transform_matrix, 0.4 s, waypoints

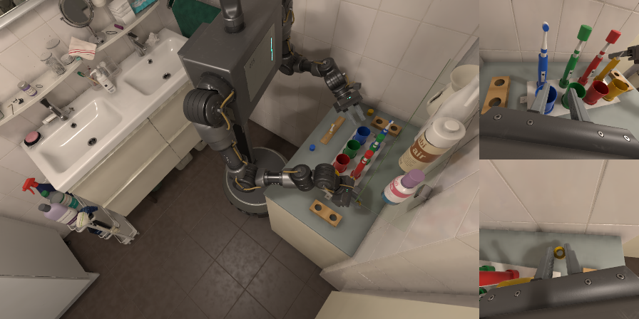R 609 -187 116, 71 7 -70, 10 -100 0, 21. L 500 164 155, 75 -47 -47, -54 -84 0, 36. Base. Camera 470 -590 1093, -34 34 -88, 87 47 -16
right matrix: 0.695 0.097 0.712 0.609 0.070 -0.995 0.068 -0.187 0.715 0.002 -0.699 0.116; gripper: 0.021
left matrix: 0.392 -0.538 0.746 0.500 -0.255 -0.843 -0.474 0.164 0.884 -0.004 -0.468 0.155; gripper: 0.036
base: 0.000 0.000 0.000

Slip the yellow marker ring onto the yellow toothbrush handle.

right matrix: 0.682 0.211 0.701 0.568 0.148 -0.978 0.150 -0.139 0.716 0.002 -0.698 0.186; gripper: 0.018
left matrix: 0.380 -0.548 0.745 0.403 -0.251 -0.836 -0.487 0.176 0.890 -0.002 -0.455 0.111; gripper: 0.030
